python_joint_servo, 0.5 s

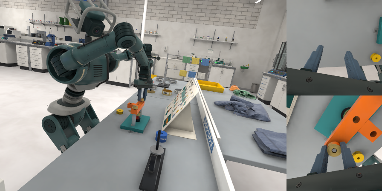R joints 122 -2 -117 98 -58 61 125, 364 64 139, 0 0 -100, -65 -76 0, 27. L joints 133 84 -110 129 -77 97 31, 336 329 234, 16 -5 -99, -25 -97 0, 48. Torso joints 350. Base. Camera 571 -902 448, -19 94 -28, 97 23 11
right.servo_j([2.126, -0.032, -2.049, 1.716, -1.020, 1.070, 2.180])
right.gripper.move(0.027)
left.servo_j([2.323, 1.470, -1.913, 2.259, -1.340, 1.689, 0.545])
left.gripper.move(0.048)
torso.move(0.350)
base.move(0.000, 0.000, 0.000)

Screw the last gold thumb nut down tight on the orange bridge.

right.servo_j([2.231, -0.090, -2.144, 1.723, -0.885, 0.967, 2.857])
right.gripper.move(0.039)
left.servo_j([2.323, 1.469, -1.913, 2.258, -1.340, 1.688, 0.546])
